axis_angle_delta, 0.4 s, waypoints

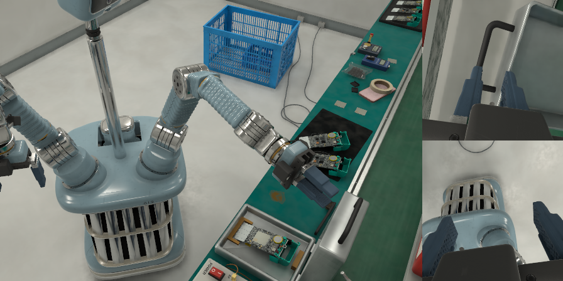R 424 -203 170, 0 0 -100, 0 -100 0, 94. L 683 473 274, 87 47 -15, -6 -20 -98, 26. Camera 1104 127 894, -70 16 -69, 21 98 1

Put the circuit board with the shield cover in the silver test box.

right position: 0.0 0.0 0.0
left position: 0.6 0.7 1.5; rotation: 0.80 0.00 -0.60 8.3
